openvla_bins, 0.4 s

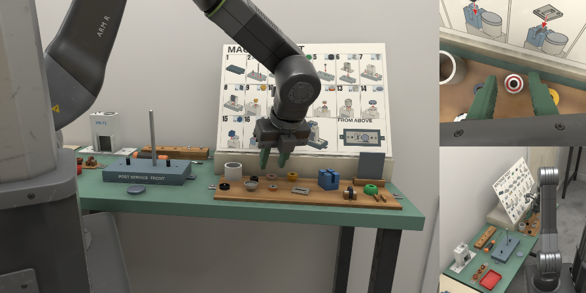R 125 38 752, -9 71 69, 98 -6 20, 36. Camera 303, -1 -96 -28

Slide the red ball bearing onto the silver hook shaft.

128 148 134 128 128 128 85
